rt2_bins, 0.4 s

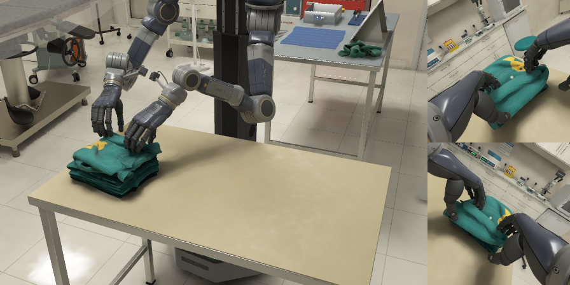R 568 -63 90, 20 25 -95, 94 22 26, 60, tips 15 9 125, 21 84 125, 4 84 126, -13 84 122, -28 87 110. L 593 55 88, 15 -24 -96, -97 18 -19, 69, tips 15 -5 125, 21 -89 126, 4 -89 125, -12 -89 122, -28 -91 109. Base. Camera 1521 869 729, -76 -45 -47, -51 86 -1

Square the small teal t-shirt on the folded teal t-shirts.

0 128 128 128 128 128 128 95 128 128 128 128 128 128 128 128 128 128 128 128 128 128 128 126 128 128 128 128 128 91 128 126 128 128 129 128 128 129 128 128 130 128 128 129 128 128 128 128
